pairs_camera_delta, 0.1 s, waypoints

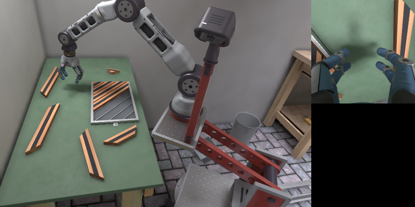R -483 -148 1272, -19 74 64, -97 -24 0, 61, tips 18 -39 147, 18 39 146, -18 39 146, -18 -38 147. Base. Camera 767, 11 -80 -59

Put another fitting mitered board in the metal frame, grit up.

position x=-73 y=-16 z=+9 rotation rx=+0.8 ry=-4.6 rz=-5.1 grip=+1 thumb thumb_x=+0 thumb_y=+0 thumb_z=-1 index index_x=+0 index_y=+0 index_z=+0 middle middle_x=+0 middle_y=+0 middle_z=+0 ring ring_x=+0 ring_y=+0 ring_z=+0 | base forward=+0 left=+0 turn_left=+0.0
